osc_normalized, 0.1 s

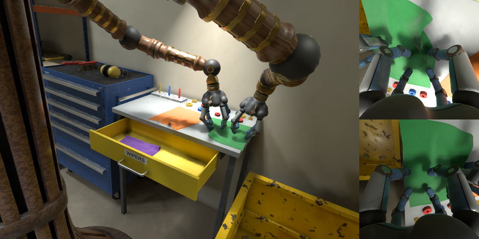R 760 -229 889, -7 21 -97, 43 89 16, 66, tips 0 -43 179, 43 0 179, 0 43 179, -42 0 179. L 718 -104 889, 10 -20 -97, -95 28 -16, 66, tips 0 43 178, 43 0 179, 0 -42 178, -43 0 178. Base. Camera -140 -637 1342, 67 62 -41, 70 -71 8

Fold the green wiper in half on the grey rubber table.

[0.003, 0.001, -0.002, 0.000, 0.000, 0.000, 0.33, 0.000, 0.000, 0.000, 0.000, 0.000, 0.000, 0.000, 0.000, 0.000, 0.000, 0.000, 0.000, 0.003, 0.000, -0.007, 0.000, 0.000, 0.000, 0.33, 0.000, 0.000, 0.000, 0.000, 0.000, 0.000, 0.000, 0.000, 0.000, 0.000, 0.000, 0.000, 0.000, 0.000, 0.000]
